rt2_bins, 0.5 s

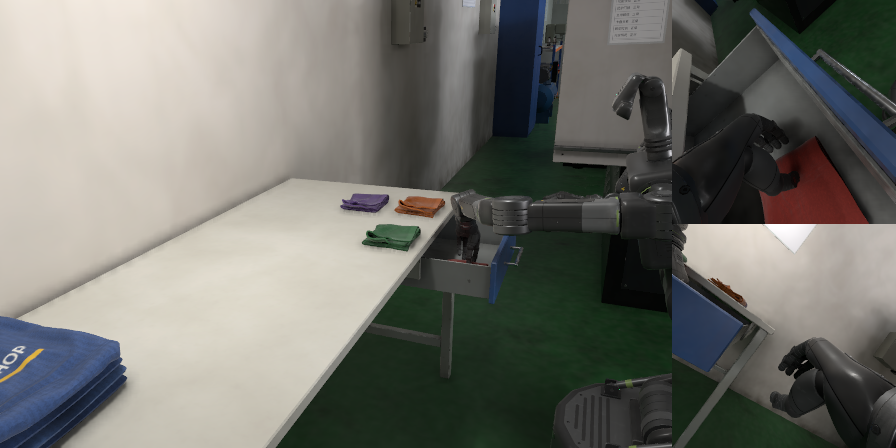R 367 -470 739, 71 2 -71, 71 0 71, 34, tips 15 22 124, 21 72 126, 4 72 125, -12 71 122, -27 74 109. L 564 -94 681, 0 21 -98, 0 98 21, 45, tips 15 -17 124, 21 -77 125, 4 -77 125, -13 -77 122, -28 -78 109. Base. Camera 254 1593 1405, 40 -85 -33, -91 -41 -3

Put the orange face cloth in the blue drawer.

0 128 128 128 128 128 128 163 128 128 128 128 128 128 128 128 128 128 128 128 128 128 128 128 122 146 119 129 128 137 128 128 128 128 128 128 128 128 128 128 128 128 128 128 128 128 128 128
